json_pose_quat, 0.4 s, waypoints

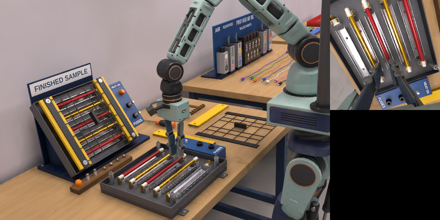R 329 376 95, 0 0 -100, 99 -12 0, 23. Base. Camera -433 1346 714, 59 -72 -36, -79 -61 -8
{"arm": {"position": [0.329, 0.376, 0.095], "rotation": [0.000, 0.747, 0.665, 0.001], "gripper": 0.023}, "base": [0.000, 0.000, 0.000]}

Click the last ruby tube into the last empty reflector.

{"arm": {"position": [0.424, 0.269, 0.105], "rotation": [0.001, 0.853, 0.522, -0.001], "gripper": 0.024}}
